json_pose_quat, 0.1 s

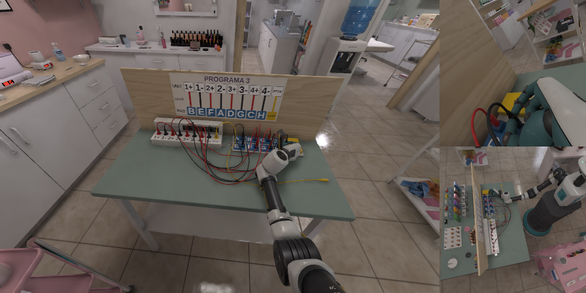R 716 -388 53, 91 -10 -40, -11 -99 1, 0, tips 18 36 106, 18 57 108, 7 45 62, -10 43 56, -22 42 51. Base. Head -6 35. Camera 141 -12 567, 74 -8 -67, -10 -99 1
{"arm": {"position": [0.716, -0.388, 0.053], "rotation": [0.032, 0.835, -0.043, 0.547], "gripper": 0.000, "thumb": [0.018, 0.036, 0.106], "index": [0.018, 0.057, 0.108], "middle": [0.007, 0.045, 0.062], "ring": [-0.010, 0.043, 0.056], "little": [-0.022, 0.042, 0.051]}, "base": [0.000, 0.000, 0.000], "head": [-0.101, 0.603]}

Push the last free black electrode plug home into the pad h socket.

{"arm": {"position": [0.714, -0.387, 0.045], "rotation": [0.031, 0.837, -0.045, 0.544], "thumb": [0.022, 0.061, 0.089], "index": [0.025, 0.033, 0.087], "middle": [0.007, 0.045, 0.063]}}
